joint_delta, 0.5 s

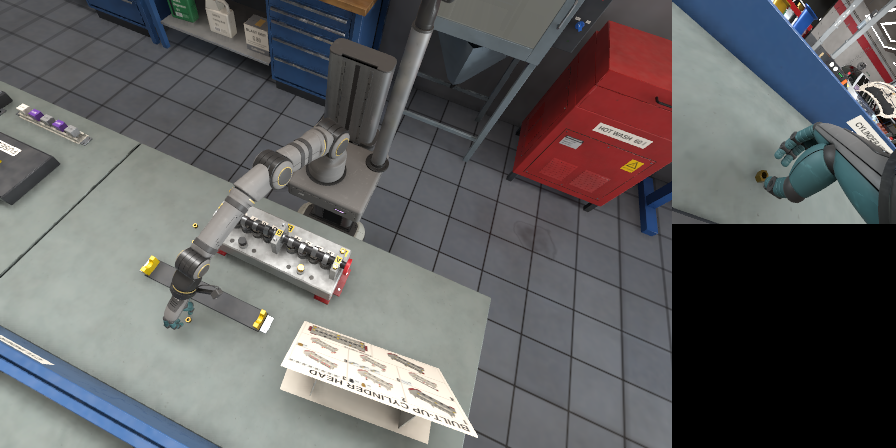R joints 16 67 10 42 -15 35 8, 711 -136 45, 0 0 -100, 97 -25 0, 24, tips 13 21 104, 20 58 105, 5 58 105. Torso joints 562. Base. Camera 756 246 990, -47 -11 -87, -41 91 10

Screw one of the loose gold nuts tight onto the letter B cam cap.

R520533532498506470433499t500500500i501499501m501500500 B500500500
